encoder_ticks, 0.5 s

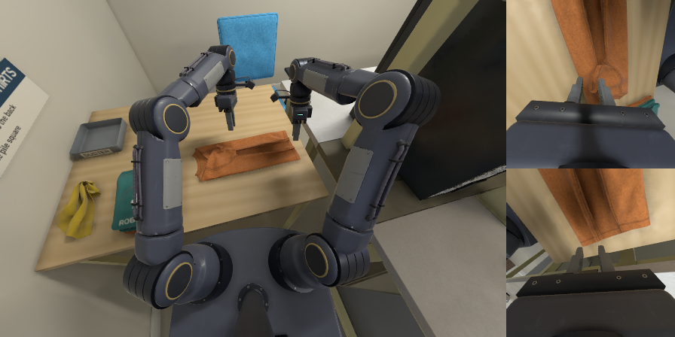R joints -7 38 -1 73 -17 91 -68, 488 -212 89, -32 -2 -95, 93 -19 -32, 28. L joints -20 60 2 41 -10 105 -75, 546 36 107, -35 -3 -94, -93 17 34, 28. Torso joints 386. Base. Head -5 58. Camera 42 -6 585, 53 -5 -85, -9 -100 0
1971,2481,2031,2873,1850,3086,1279,28,1820,2727,2068,2509,1930,3246,1191,28,386,0,0,2048,1992,2708

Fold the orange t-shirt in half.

1944,2351,1998,3047,1848,2904,1472,32,1750,2723,2091,2534,1867,3141,1081,32,386,0,0,2048,1992,2708
